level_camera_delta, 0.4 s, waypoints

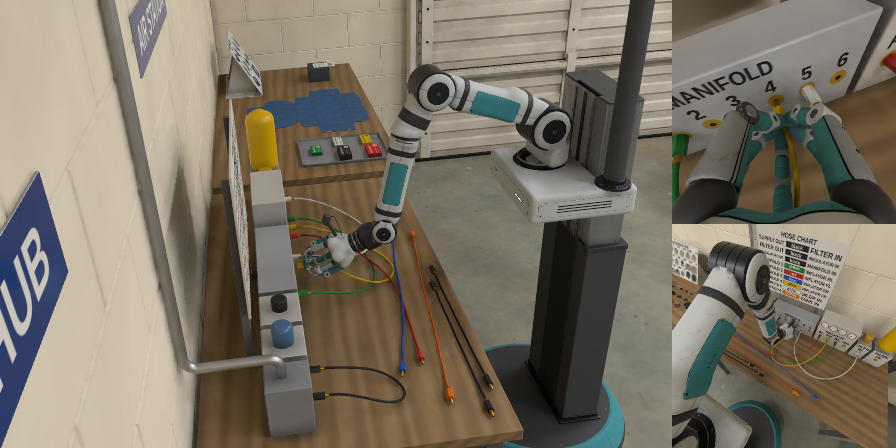R -134 1058 1648, -88 47 8, 47 80 38, 7, tips 0 -11 141, 11 -5 143, 9 7 142, -9 7 142, -10 -5 143. Base. Camera 1118, -3 49 87, 100 5 0

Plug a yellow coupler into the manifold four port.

R493498500500500500508t500517487i470511473m480477474r521477474l529511473
